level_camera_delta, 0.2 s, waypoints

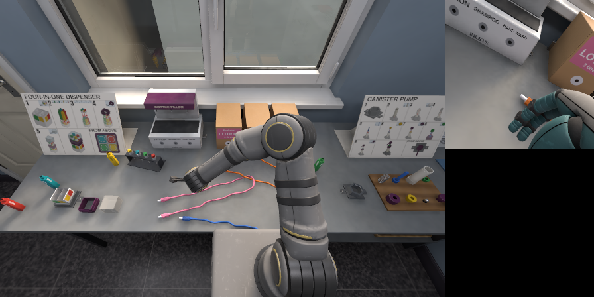R -111 702 374, -24 97 -5, 25 11 96, 30, tips 13 18 105, 20 61 105, 6 61 105. Base. Head 0 52. Camera 773, 0 79 62, 100 0 0

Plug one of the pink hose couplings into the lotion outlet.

R458506481506478496501t500500500i500500500m500500500
